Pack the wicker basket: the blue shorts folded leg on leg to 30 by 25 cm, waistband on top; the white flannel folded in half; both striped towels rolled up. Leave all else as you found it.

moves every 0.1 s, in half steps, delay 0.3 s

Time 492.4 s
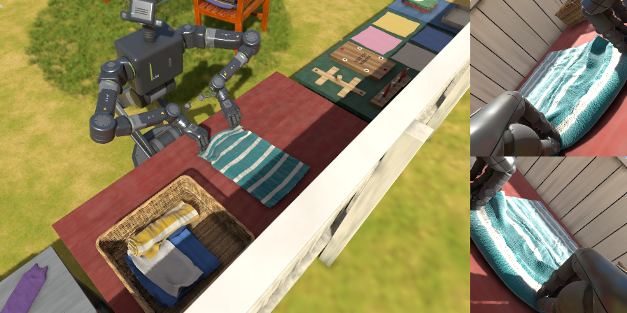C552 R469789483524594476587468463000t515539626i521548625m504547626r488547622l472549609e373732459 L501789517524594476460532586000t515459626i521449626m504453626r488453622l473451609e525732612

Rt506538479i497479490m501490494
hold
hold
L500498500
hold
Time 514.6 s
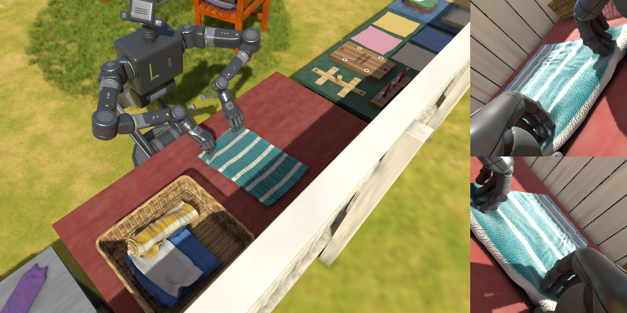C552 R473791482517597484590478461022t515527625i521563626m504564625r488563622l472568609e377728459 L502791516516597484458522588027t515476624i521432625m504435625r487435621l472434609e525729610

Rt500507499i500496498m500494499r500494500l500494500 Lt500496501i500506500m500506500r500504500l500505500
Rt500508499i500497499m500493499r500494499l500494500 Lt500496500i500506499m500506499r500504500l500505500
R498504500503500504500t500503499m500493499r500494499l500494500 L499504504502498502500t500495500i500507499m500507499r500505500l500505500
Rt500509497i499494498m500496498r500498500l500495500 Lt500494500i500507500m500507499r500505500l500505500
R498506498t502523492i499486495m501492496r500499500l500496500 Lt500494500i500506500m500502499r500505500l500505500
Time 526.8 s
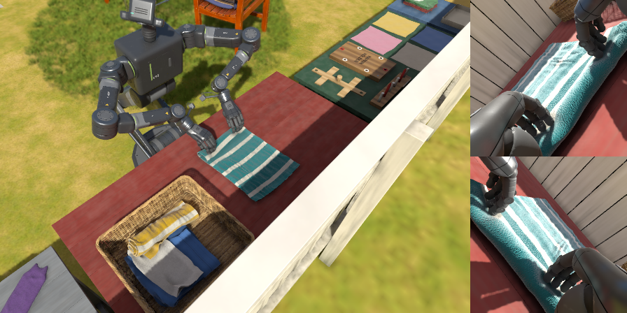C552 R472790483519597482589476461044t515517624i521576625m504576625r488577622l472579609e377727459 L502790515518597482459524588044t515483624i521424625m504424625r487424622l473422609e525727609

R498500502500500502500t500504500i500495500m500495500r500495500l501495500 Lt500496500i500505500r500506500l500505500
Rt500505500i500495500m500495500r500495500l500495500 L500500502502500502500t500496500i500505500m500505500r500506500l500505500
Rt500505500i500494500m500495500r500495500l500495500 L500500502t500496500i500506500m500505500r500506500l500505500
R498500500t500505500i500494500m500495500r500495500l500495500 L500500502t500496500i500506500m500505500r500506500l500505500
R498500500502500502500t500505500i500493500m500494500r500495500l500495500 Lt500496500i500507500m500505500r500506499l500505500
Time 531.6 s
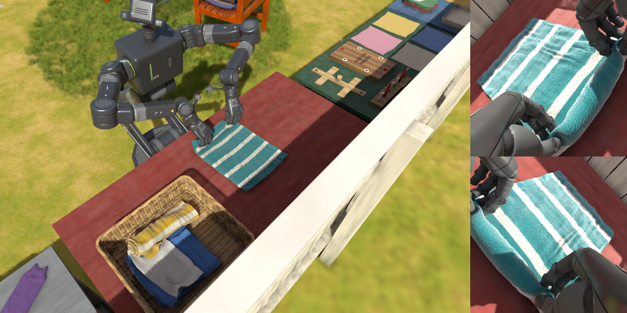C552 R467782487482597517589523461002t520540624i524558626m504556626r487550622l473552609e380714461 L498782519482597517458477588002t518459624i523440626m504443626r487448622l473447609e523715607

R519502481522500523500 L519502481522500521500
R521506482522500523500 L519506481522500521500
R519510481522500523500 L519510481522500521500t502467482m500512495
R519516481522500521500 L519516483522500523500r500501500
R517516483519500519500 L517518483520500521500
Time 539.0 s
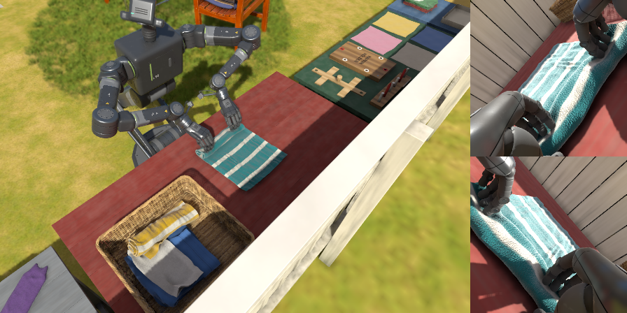C552 R470790485519597482589476461031t515524624i521571626m504569626r487566622l473569609e377725460 L499790518518597482459525588029t515475624i521430626m504432626r487432622l472432609e525724610

Rt500505500i500492499m500493499r500495500l500495500 L500502502502500502500t500495500i500509499m500507499r500505500l500505500
R498502500501500504500t500505500i500492499m500493499r500494500l500495500 L499504504t500495500i500503499m500506500r500505500l500505500
Rt500505500m500493500r500495500l500495500 L499504504t500495500m500506500r500505500l500505500
Rt500506500i500494500m500493500r500494500l500495500 L499506504502500502500t500495500m501506499r500505500l501505500
R498504500502500502500t500507500i500494500m500493499r500494500l500495500 Lt500494500m501502499r500506500l501505500
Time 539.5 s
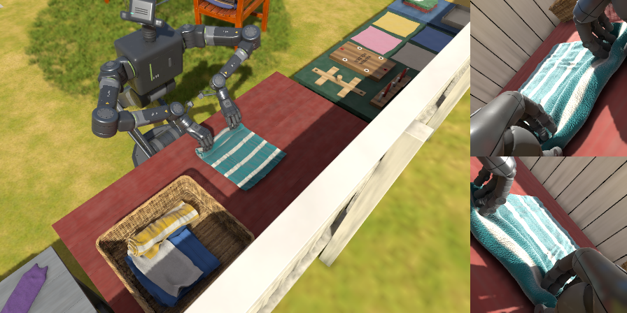C552 R470790485518597483589476461019t515530625i521564626m504563626r487559622l472562609e377724460 L499790518518597482459524588016t515469625i522437626m504439626r487439622l472439609e525724610

R498504500t500508499i500493499m500497498r500494500l500495500 Lt500494500r500506500l500505500
Rt499504499i500491499r501495499l500495500 L499504504504498501500t500493499m500502499r500506500l500505500
Rt500513496i500492497m501494497r501498499 Lt500491499i499501500r500507499l500504500
R498504500t501527490i499485494m501490497 L500504502502500502500t500491499
Rt503538482i498479490m501487495 L500506502t501490497i499505499m500504498r501496499l500496500
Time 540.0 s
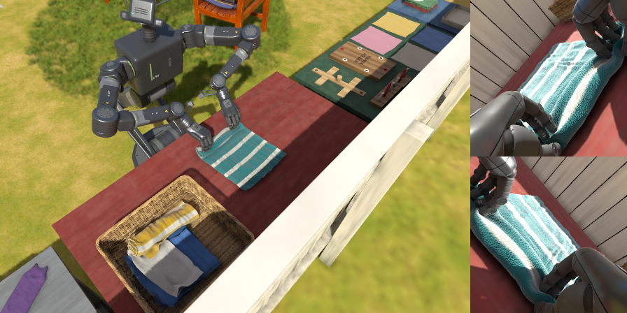C552 R471790485517597484589477462011t516533626i521559627m503558627r487551623l472554609e378724460 L499790518517597482459523588010t515463625i522437626m504440626r487446622l472447609e525724610

Rt503538480i498478490m501487494 Lt502477490i500513496m500508497r501496499l500494500
Lt504465482i499519493m501512495
Rt503536481 Lt505464479i499521492m501514494
Lt505466481
Lt505467481
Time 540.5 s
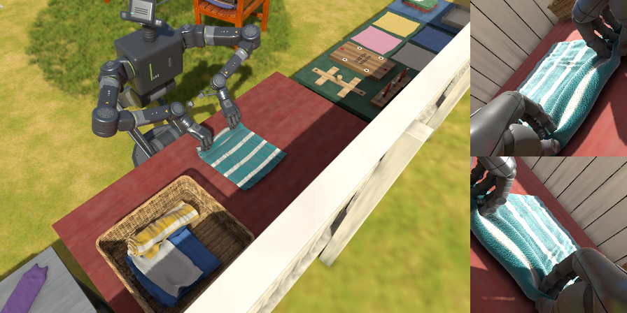C552 R471790485517597484589477461004t517538624i521557626m504557626r488550622l472551609e378724460 L499790518517597483458522588004t515458625i521437626m504440626r488448621l472447609e524724610

L498504502502500502500
hold
hold
R491502506503502504500 L493502509502500502500
R484498511505502505500e498486500 L488498514505500503500
R477490518508500509500 L479492522507500507500
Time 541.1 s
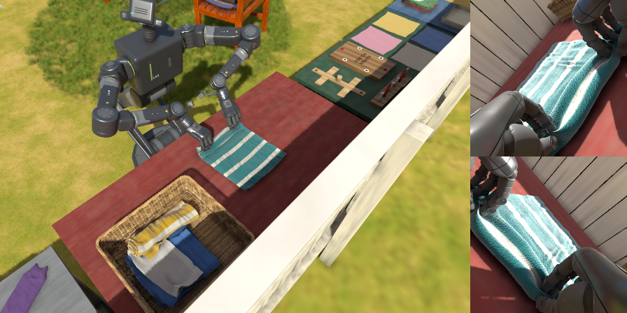C552 R471790485517597484590477462003t517539624i520557626m505557626r488550622l472551609e378724460 L499790518516597484458522588001t515455624i521439625m504440626r488447621l472444609e524723610

R471482523510500511500 L476484526510500511500
R474474525515500516500 L476476526514500514500
R479470520517502519500 L479470522519500517500
R486470514515500518500 L486472514517500515500
R491478510512500512500 L491476510512500512500e494470501
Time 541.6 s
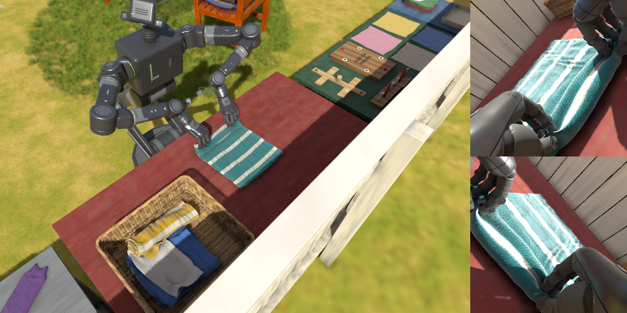C552 R466788489512599489590484460003t517539624i520557626m505557626r488549622l472551609e377721460 L496788522511599488457516589000t515455624i521439625m504440626r488447621l472444609e525722611

R495488505507500507500 L495486505507500507500
hold
hold
hold
R502494500503500504500 L504496499503500504500
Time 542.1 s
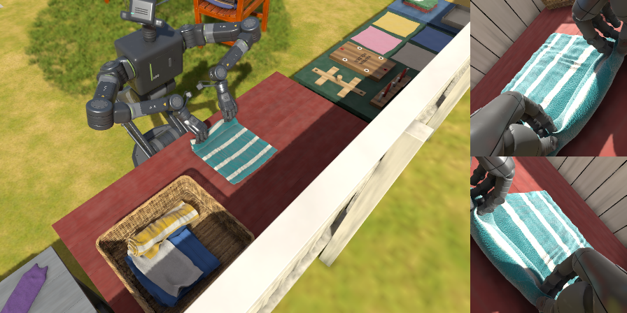C552 R464783492501600499591498459003t517539624i520556626m505556626r488549622l472551609e376715461 L493783525501600499456502590000t515455624i521440625m504441626r488447621l472444609e524715612

R505490495507500507500 L509492494507500507500
R511486490512500512500 L516486487512498512500
R514486486517500517500 L517484483517500517500
R515486483520500521500 L521488478520500521500
R517490483522500523500 L523492478522500523500
R519496483522500523500 L521496478522500521500
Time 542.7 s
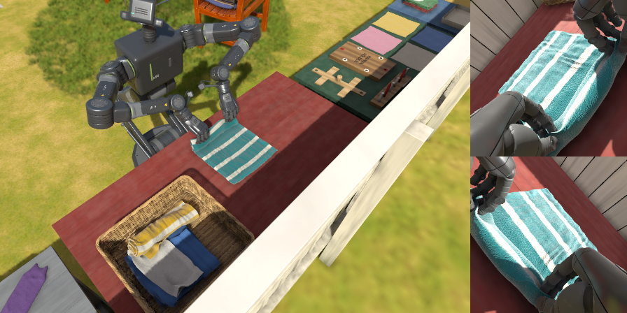C552 R465782491496600504591506459003t517538624i520556626m505556626r488549622l472551609e377713461 L494782523496600504456494590000t515455624i521440625m504441626r488447621l472444609e523713611

R519500481522500521500e536502506 L519498481522500521500
R521500478522500521500 L519500481522500521500i499518493
R521498478522502521500 L521500480522500523500
R521500480522500523500 L521500480522500523500
R521502480520500523500 L521502482522500523500
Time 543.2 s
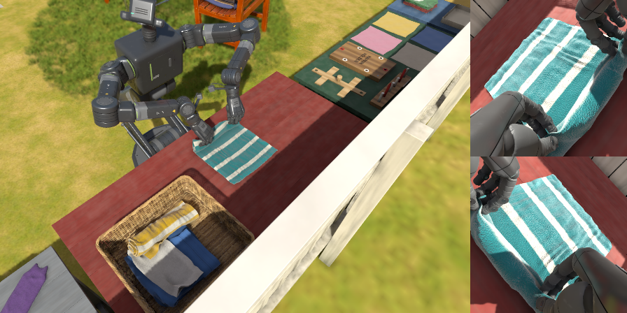C552 R468781487479596520589527462003t517538624i519556626m505556625r488549622l472551609e382712462 L499781519480596520459473587000t515455624i521440625m504441626r488447621l472444609e522713605

R521506480520500523500 L521506480520500521500e487520449
R521512480520500521500 L521512480520500521500e484524444
R519518481522500521500 L521518480521500519500e480528441
R519520481519500519500 L519520481519500519500e478532439
R514518486515500516500 L514516486515500516500
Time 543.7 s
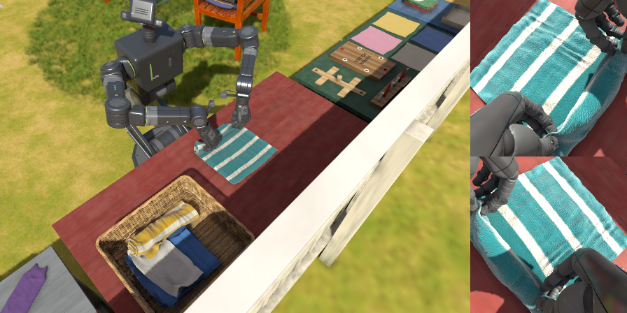C552 R473781483462586536581549469002t517538625i519555626m505555625r488549622l472551609e393716464 L503781515462585536466451580000t515455624i521440625m504442626r488447621l472444609e520717595

R509512490510500512500 L509512490510500511500
R503504495 L504504497507500505500
hold
R498498500500500500500
hold
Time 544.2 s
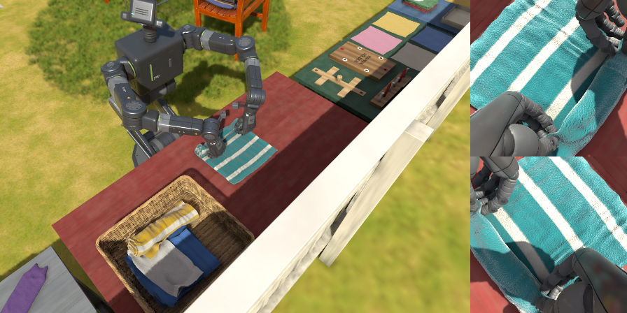C552 R477785479451573547573564477002t517538625i519555625m505555625r488549622l472551609e405723469 L507785511451573547475436572000t515455624i521440625m504442626r488447621l472444609e516723584

hold
R502496500497500496500t502532484i500483492m499492496r499502500l500502500 L502498500495500497500t504472485i499515494m501509496r500498501l500498500
R504496497493500493500t500512494i501498497m499504499r499512501l498509501 L504496497493500493500t502493495i500503498m500498498r499490501l499491501
R503492495487500486500t498487500i502515500m499513500r499523501l499521501 L503494495488500488500t500519500i500489500m500488499r500482501l499482501
R503492495483500483500t499478500i502517500m500516500r500525501l501523500 L503492495483500483500t499528501i500485501m500484500r500481500l500483500
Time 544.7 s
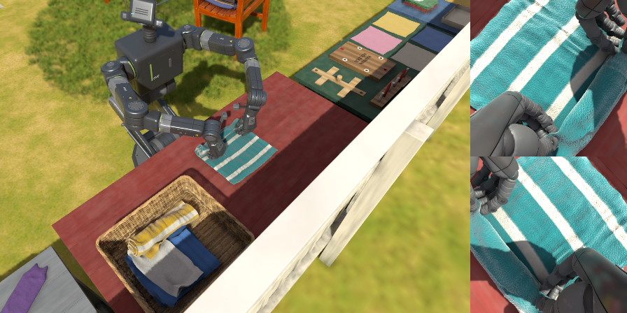C552 R477785478450572548573565477002t517538625i519555625m505555625r488549622l472551609e406724469 L507785511451572548475435572000t515455624i521440625m504442626r488446622l472444609e516724583

R502492498480500479500t498477500i502519500m500517500r501515499l502517499e470476489 L504492497478500479500t499530501i500485500m500485500l501490500
R502492498478502479500t499488500i501510500m500511501r501507499l502509499 L504490499478500477500t500515500i500493500m500492500r500493499l501493499
R502492498476500478500t500497500i500504500m500505501 L502492500478500477500t500504500m500498500
R502492498478500477500i500499500 L502492498478500477500t500499500
R504494497478500477500t500501500m500499500 L504494497478500477500
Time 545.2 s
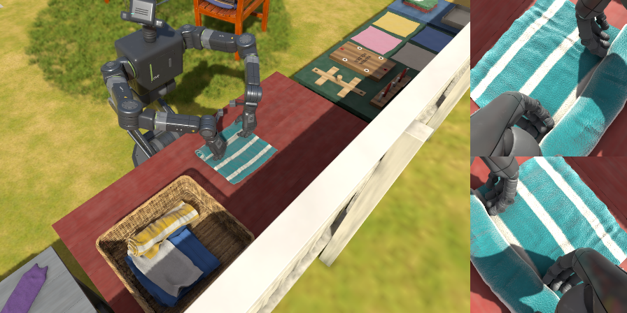C552 R479785477460583539580552471043t515517624i521575625m504574625r487576622l472577610e401721467 L509785509460583539468448579043t515482624i521424625m504424625r487425622l472425610e518721587

R505492495478500477500t500501500 L505492495476500478500t500499500e506478525
R505494495478500477500 L505494495476500478500e506482523
R505494495478500477500 L505494495478500477500
R505496495478500477500 L505496495478500477500
R507494493478500477500 L507494493478500477500
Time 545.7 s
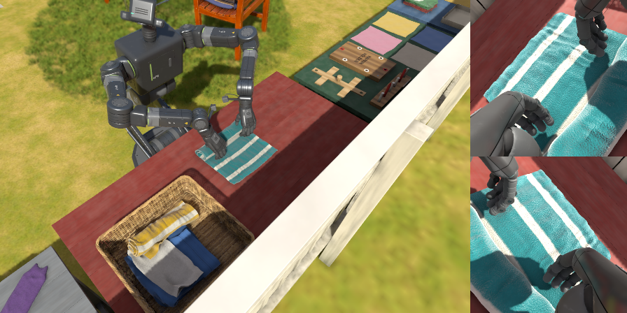C552 R481784475477595522588530463044t515517624i521576625m504576625r488577622l473579609e393716465 L511784507477595522460470587044t515483624i521424625m504424625r487423621l472421609e520717595

R505496495478500477500e481490497 L507496495478500479500
R504490497478500477500 L502492498478500479500
R498480502481500481500 L498480502481500481500
R493468507483500483500 L493468507483500483500
R491466510486500486500 L491464508486500486500
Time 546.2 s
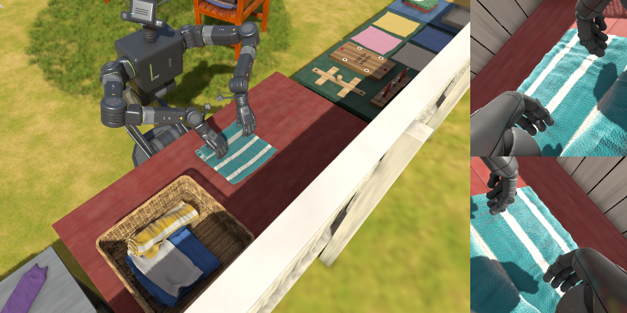C552 R483783473495600505591506460044t515517624i521576625m504576625r488577622l473579609e388714463 L513783505495600505457494590044t515483624i521424625m504424625r487423621l472421609e521714600

R489472510488500488500 L489472510488500488500
R486480513490500491500 L488480514490500491500e500490512
R485484517493500493500 L485486517493500493500
R479488522495500495500e488492500 L479488520495500495500
R475490522495500495500 L476490524495500495500
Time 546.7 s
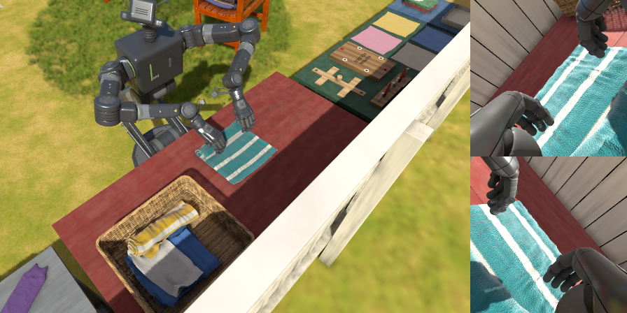C552 R482777474508599492591489460044t515517624i521576625m504576625r488577622l473579609e383711463 L512777506508599492457511590044t515483624i521424625m504424625r487423621l472421609e522712605

R472490527495500495500 L472490527495500495500
R469494532495500495500 L471492531495500495500
R467494534495500495500 L467494532495500495500
R467496532495500497500 L467496532495500495500
R472496527495500497500 L472498527
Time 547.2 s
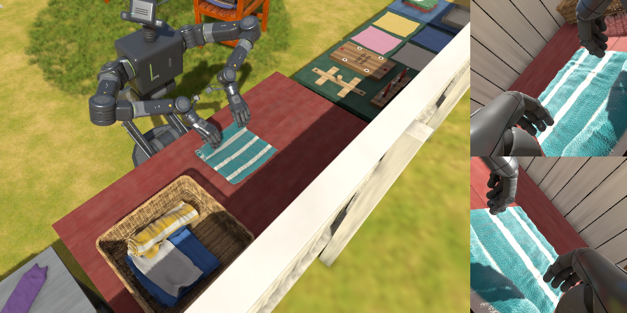C552 R477775479513598487590483460044t515517624i521576625m504576625r488577622l473579609e379710462 L507775511513598487458517589044t515483624i521424625m504424625r487423621l472421609e522711609

R479498520 L481498521497500496500
R490498512 L488498512
hold
R498498502
hold
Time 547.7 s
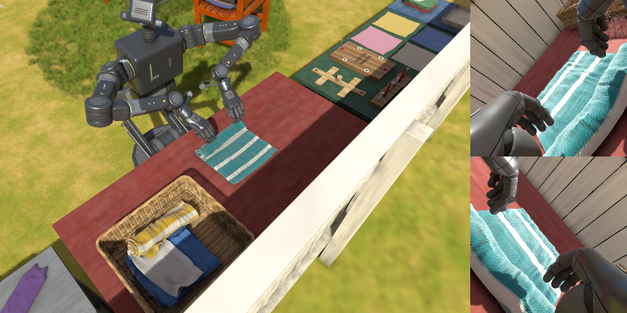C552 R471774485516597484590479461044t515517624i521576625m504576625r488577622l473579609e375712461 L501774517516597484458521588044t515483624i521424625m504424625r487423621l472421609e523712612

hold
R498504502t500499500i500501500m500501500r500501500l500501500 L498504502t500501500i500499500m500499500r500499500l500499500
R498512502500500498500e504504499 L496512503e499502494
R496526503 L494526503
R496534503498500498500 L494532503498500498500
R496540503 L495540505
R496542503498500498500 L497542505498500498500
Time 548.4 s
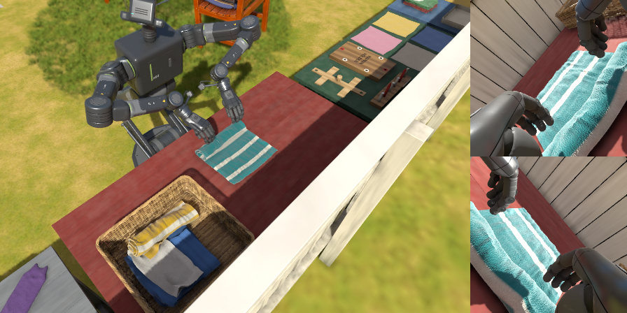C552 R471775485516597484590479461045t515517624i521577625m504577625r488578622l473580609e376712461 L501775517516597484458521588045t515483624i521423625m504423625r487422621l472421609e523713612

R498542502 L498542502498500498500
R498540502497500496500 L498540502e500526488
R498530500 L498530502498500498500
R498522500 L498522502
L498512502500500498500
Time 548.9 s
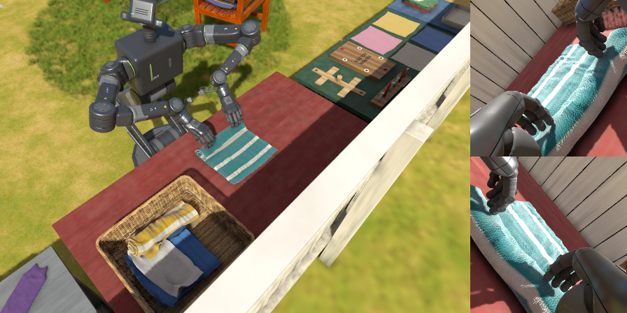C552 R470785485517597483589477461045t515517624i521577625m504577626r488578622l473580609e377718460 L500785517517597483458523588046t515484624i521423625m504423625r487422621l472421609e524719610

R498504502
hold
hold
Rt500505500i500495500m500495500r500495500l500496500 Lt500495500i500504500m500505500r500505500l500505500
hold
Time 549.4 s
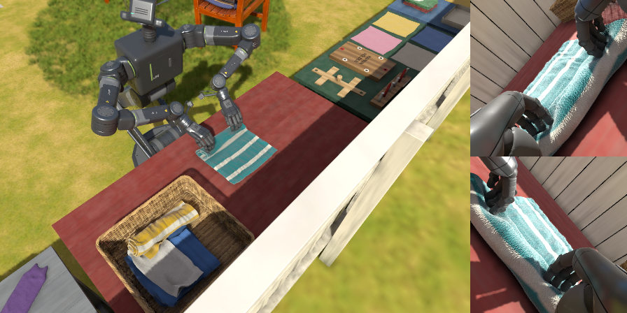C552 R470790485519597482589475461046t515517624i521578625m504577625r488578622l473580609e378722460 L500790517519597482459525588046t515484624i521422625m504422625r487422621l472421609e524722609

R498502500t500505500m500495500r500494500l500496500 Lt500495500i500504500m500505500r500505500l500505500
Rt500504500i500495500m500495500r500494500l500496500 L498502502502500502500t500496500i500505500m500505500r500505500l500505500
Rt500504500m500495500r500494500l500496500 Lt500497500m500505500r500505500l500505500
R498502502502500502500i500495500m500494500r500494500l500496500 Lt500497500i500505500m500505500r500505500l500505500
Rt500504500i500495500m500494500r500494500l500496500 L500502502t500497500i500505500m500506500r500505500l500505500
R498502500t500504500i500495500m500494500r500494499l500495500 L500502502502500502500t500497500i500505500m500506500r500505500l500505500
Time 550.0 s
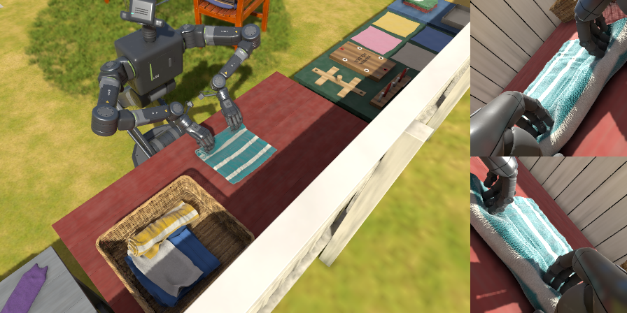C552 R470790485519596482589475462036t515522624i521574625m504573626r488572622l473575609e378722460 L500790517519597482459525588037t515478624i521426625m504426625r487428622l472427609e524722609

R498502500501500504500t500504500i500494500m500494499r500494499l500495500 Lt500496500i500506500m500506500r500506500l501506500
Rt500504500i500494500m500493499r500494500l500495500 Lt500496500i500506500m500507499r500506500l501506500
Rt500505500i500493500r500495500l500494500 L498504502502498502500t500496500i500507500m500507499r500506500l500506500
Ri500493500m501494500r500494500l500494500 Lt500496500i500508499m500507499r500506499l500505500
R496506501502500502500t499505499i499492499m501499499r500494499l500494500 Lt499495500i500508499m500501499r500507499l500505500
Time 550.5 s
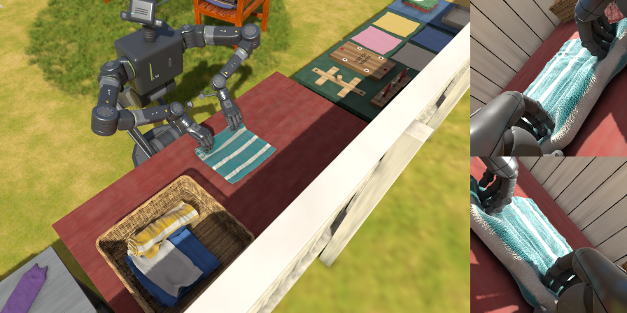C552 R471789485519597483589476462026t515527624i521570626m503567626r488564622l473567609e378722460 L500789517518597482459524588028t515474624i521430626m504431626r487435622l472435609e524722609

R496506501t499506500i499497499r500494499l500494500 L501506504502500502500t499494500i500506499r500507499l500506500
R496506501503502504500r500494499l500494500 Lt500493499i500503499r501506500l500506500
Rt499506500r500494500l500494500e506494501 L501506504505500503500t500492499r501507499l500506500
R498506498t499508499r500493499l500494500 L501506504t500490497i500508498m500502499r501499499l500496500
R498506498502500502500t499509499r501498499l500495500 Lt502477492i499516496m500506498l500492500
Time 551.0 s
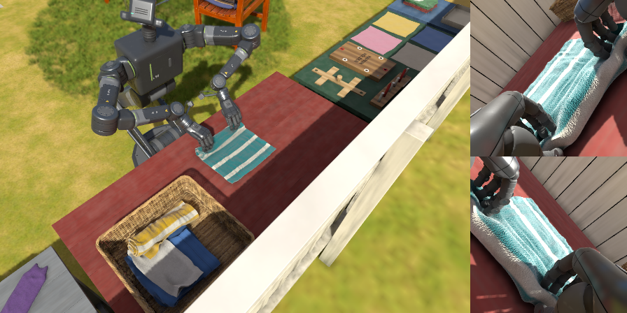C552 R471789485518597483589476462019t516531625i521566626m504564625r487557622l472558610e378722460 L500789517518597482458524588022t515471625i521435626m504434625r487442622l472444609e524722609

Rt500510497i500494499m500499500r501504498l500503500 Lt503466485i499522493m501510497
Rt501523491i500486496m500495498r501503499l501509499 L501506504t503466483i499523491r500503498
Rt503535483i499479493m500490497r500501499 Lt503471485i499523491m500509497r501506498
Rt503535481i499477492m500489496r501495498l500504500 Lr501505498
Li498524491m500510497
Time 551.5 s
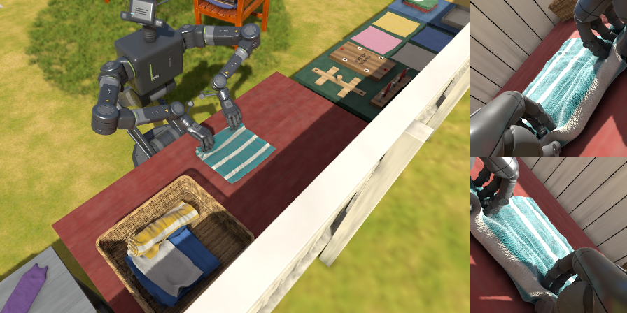C552 R471789485518597484589477461015t516535626i521566626m504564625r487556622l472551610e378721460 L500789517517597483458522588011t516461623i521435626m504435625r487440622l472441610e524721609

Rt502530483 Lr500505498l501501500
Lt503472485
Lm501510496
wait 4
R492502503503502504500 L497504509505498503500
R488500510503502506500 L492502513
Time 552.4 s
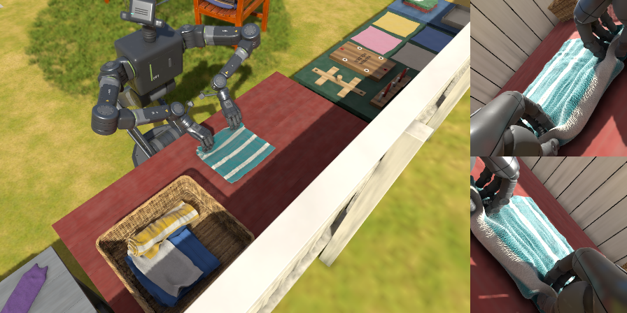C552 R471789485518597484589477462006t518543623i521564626m504563625r488557621l472559609e378721460 L500789517517597483459523588008t516459622i520435626m504436625r487441621l473441610e524721609

R479494518505500507500 L485496521507498505500i500525491
R473486523508500509500 L482488525510498509500
R471476523513500514500 L478478526514500514500e495466507
R475470520517502519500r500497499 L480472526519500517500
R482466515520500521500 L485468519522500521500t503472485l500501500
R491470508522500523500 L493470509522498523500
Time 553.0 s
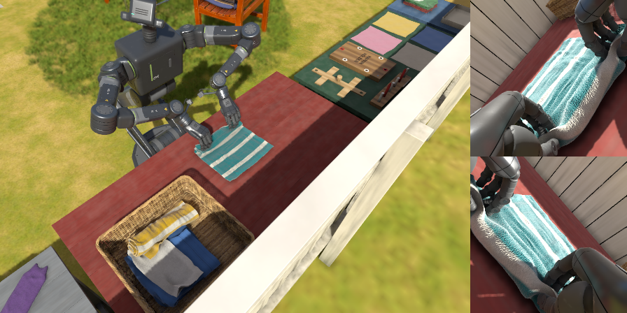C552 R468788488514598487590482461005t518543623i521564626m504562625r488556621l472559609e377720460 L498788519514598486458518589008t516459622i521436626m504437625r487442621l473441610e524720610

R505474495522500523500t502531483r500497499e508462509 L505472495522498523500
R516478487522500523500 L514478486522500523500t503471485
R521484480522500523500m501491497 L519484481522500521500m500509497
R521490480522500523500 L521490480522500521500i499523491
R521494478522500523500 L521496480522500523500l500501500
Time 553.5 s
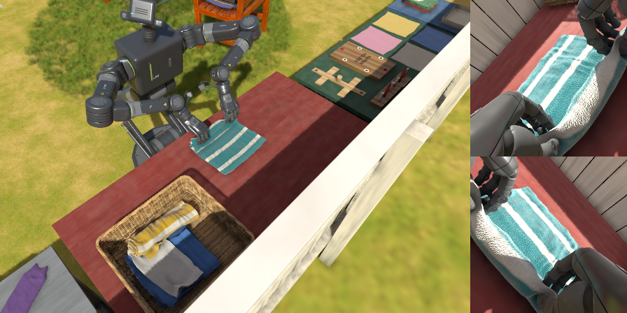C552 R465782490496600504591506460005t518543623i521563626m504562624r488555621l472559609e377709462 L495782523495600504456494590007t516459622i521437626m504438624r487443621l473442610e522710610

R519498481522500521500 L521498480522500523500t503470484i499523491
R521500480522500521500 L521500480522500523500i499523491
R521502480522500523500 L521502480522500521500t504469484m501508497
R521502478520500523500 L521502480522500521500i500523491e490514453
R519504479520500523500 L521504480522500521500
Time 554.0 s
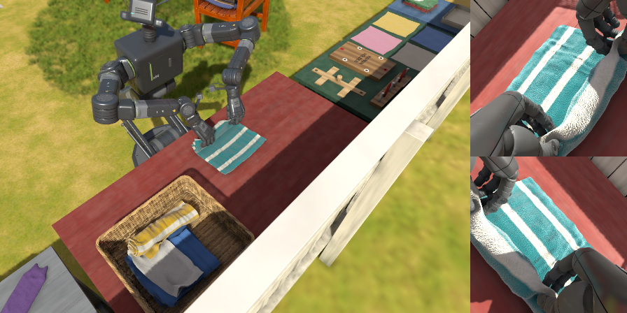C552 R469780486478595522588529463004t518543623i521563626m504561625r488554620l472559609e384710463 L499780518477595522459471587006t516460623i520438626m504439624r487444621l473443610e521712603

R521508478520500521500 L521506480522500523500m500508497
R521512480522502521500 L519514481522500523500t503468483l500501500
R521518480522502521500 L519518481520500521500
R519518483519500519500 L519520481519500519500
R514516486515500516500 L516516485515500516500i497522491
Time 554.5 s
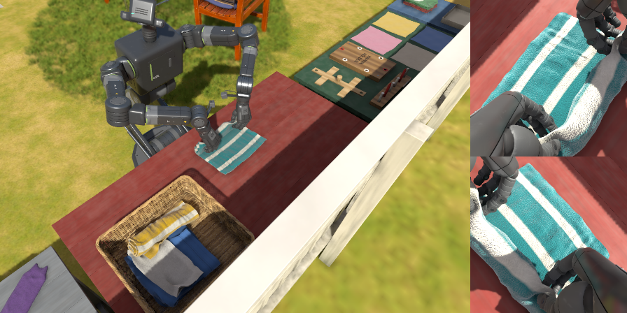C552 R473781482462585536582549469004t518543623i521563626m504561625r488554620l472559609e394715465 L504781514463585536466451580006t517461623i523440626m505440624r487444621l473443610e520715594

R511512490510500511500 L511512490512500510500t503467483
R503506495505500505500 L504504497
L498500500502500502500
Lm500508497
Li497522491
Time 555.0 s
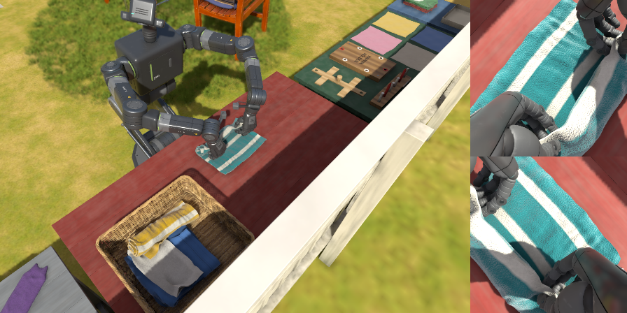C552 R478785478451573548573564477004t518543623i521563626m504561625r488553620l472559609e405722469 L508785510450573547475436572005t517461624i523440626m504441624r488444620l473444610e516723583

hold
R500498500498500498500t502526486i500482493m500493497r500502500l500502500 L500498500498500498500t502471485i497519492m501506497r501500500l499498500
R502496500495500497500t499506496i500495498m500502500r500511502l499509501e500490502 L502496500495500495500t499490495i497504497m501496500r500491501l499489501
R502494498490500491500t497482501i500510500m500513501r500519502l500513501 L504494497490500489500t498515500i498488499m500485501r500481501l498482501
R504492497485500484500t497473502i499515500m500515501r500521501l501514500 L506492497485500484500t498523501i499483500m500485501r500484501l501480499
R503490495481500481500t498472501i500515500m500513500l501510499 L506492497481500481500t498525501i500483500m500486501r500489500e511478527
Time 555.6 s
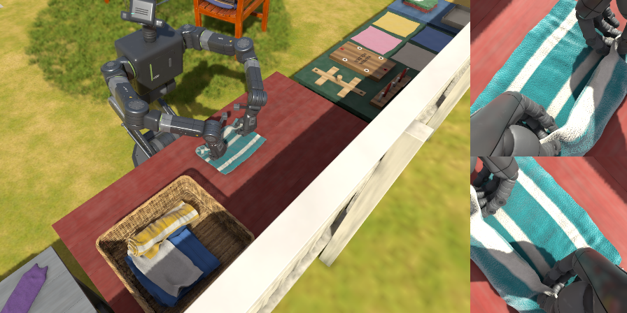C552 R478785478451572548573565477004t518543623i521563626m504561625r488554620l472559609e406723469 L508785510450572548475435572005t517461624i523441626m504441624r488444620l473444610e515723582

R503490495478500477500t499485500i500507500m500506500l500509499 L502490498478500479500t499514500i500491500m500493500r500493500l501493499
R502490498478500477500t500496500 L502490498478500477500t500504500i500498500m500498500r500496500
R502492498478500477500t500501500r500501500 L502492498478500477500i500501500
R504492497478500477500 L504492497478500477500t501499500
R505492495476500478500 L506492497476500478500t500499500
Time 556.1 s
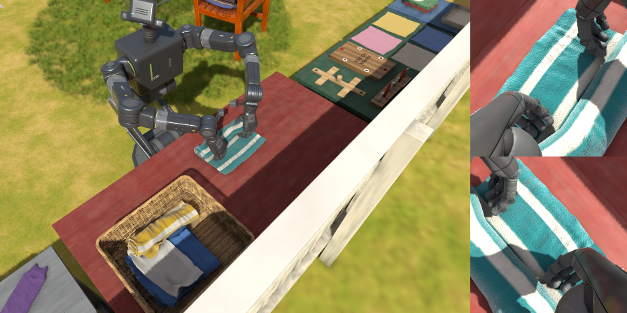C552 R479784476460583538580552470049t515515624i521578626m504578625r488577622l472577610e401718467 L509784508460583538468448579049t514485624i521421625m504422625r488424622l473421609e517719587

R505492495478500477500 L505492495478500477500t500499500
R505492495478500477500e477480496 L505494495478500477500e504482522
R505494495478500477500 L505494493478500477500
R505494493476500476500 L507494495476500478500
R505492495478500477500 L505492495476500478500
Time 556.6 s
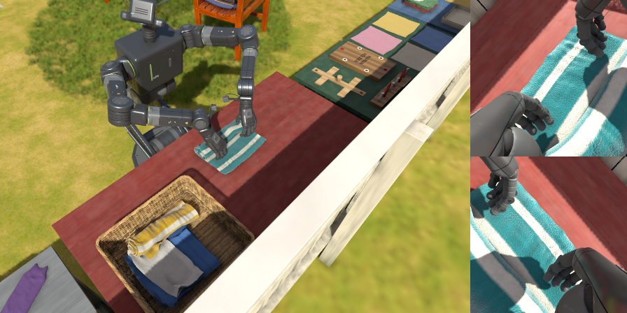C552 R481783474479596520588528462048t515516624i521578626m504578626r488578622l472580609e392713465 L512783506479596521459472587047t515484624i521422625m504422625r488422622l472420609e520714596

R502492498478500477500 L504492497478500477500
R498484502480500479500 L498484500480500479500
R495470505481500481500 L495470505481500481500e501484520
R493462509485500484500 L491462508483500485500e499478520
R489468510488500488500 L490468512488500488500e501488516
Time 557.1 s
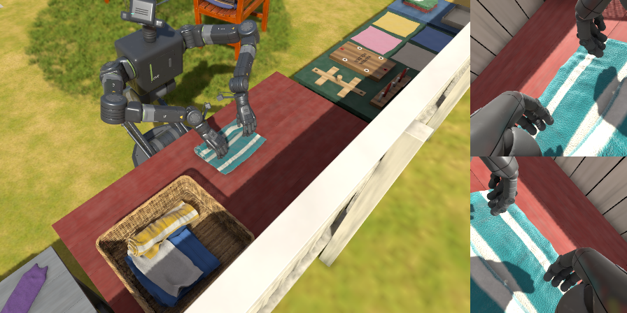C552 R483782472496600504591506459048t515516624i521578626m504578626r488578622l472580609e388710464 L514782504496600504457494590047t515484624i521422625m504422625r488422622l472420609e521711600

R486480513490500491500 L488480512492500491500e503494516
R486486513493500493500 L486486514493500493500
R483486517495500493500 L483486517493500493500
R478490524495500495500e486496498 L478488524495500495500
R472490527495500495500e486492500 L472490527495500495500
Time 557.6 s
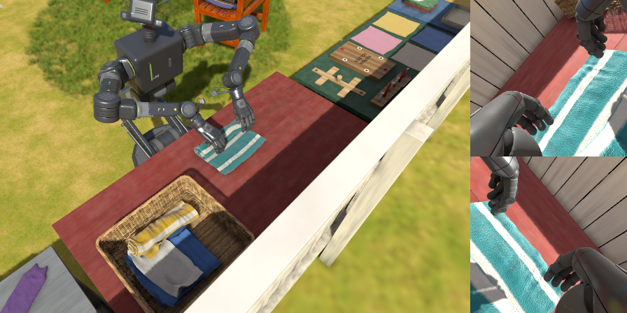C552 R482776474508599492591489460048t515516624i521578626m504578626r488578622l472580609e383708463 L512776506508599492457511590047t515484624i521422625m504422625r488422622l472420609e521708604

R470492529495500495500 L470490529495500495500
R467496532495500495500 L467496532495500495500
R467494534495500497500 L467494532495500495500
R469494532495500497500 L469496532e502498514
R476496526 L476498526497500496500e499494508
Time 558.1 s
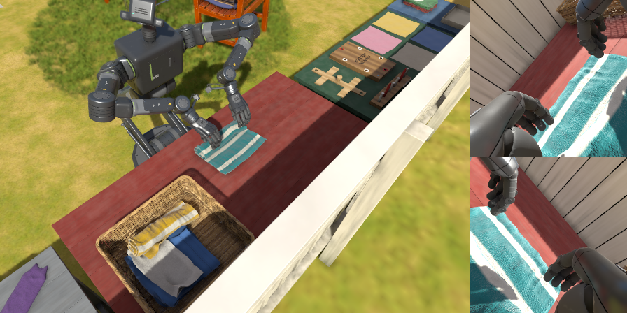C552 R477774478513598488590483460048t515516624i521578626m504578626r488578622l472580609e379707463 L507774511513598487458517589047t515484624i521422625m504422625r488422622l472420609e522708609

R485498517498500498500 L485498517e498494502
R491498508
L496500503
hold
hold
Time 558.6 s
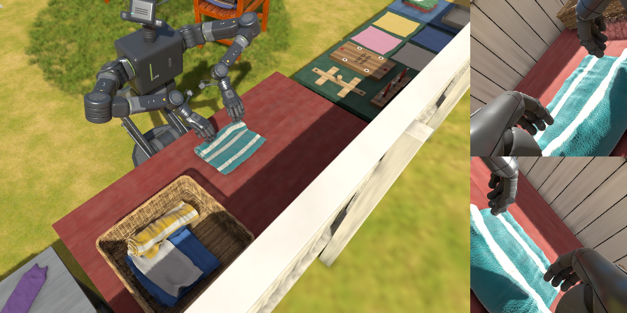C552 R471773485516597484590479461048t515516624i521578626m504578626r488578622l472580609e376707462 L501773517516597484458521588047t515484624i521422625m504422625r488422622l472420609e522707611

R497504505 L495504505
R495512509 L491512510
R492526513 L488526514498500498500
R490534514498500498500 L488536514
R490544514e513526496 L490542514
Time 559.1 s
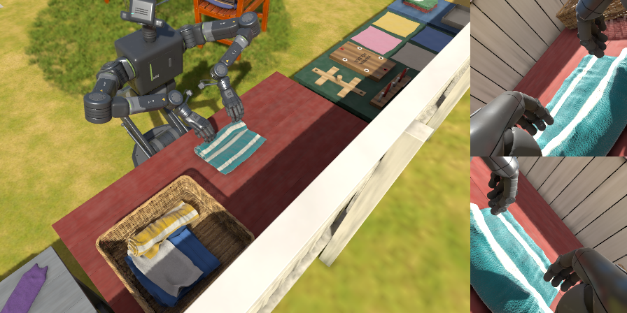C552 R470773485516597484590479461048t515516624i521578626m504578626r488578622l472580609e375708462 L501773517516597484458521588047t515484624i521422625m504422625r488422622l472420609e522708611

R492546512498500498500 L491546510
R495544507498500498500 L493544507498500498500
R497542505497500496500 L497542505497500496500
R498534502 L498534502
R500524502 L498524500498500498500e501514492
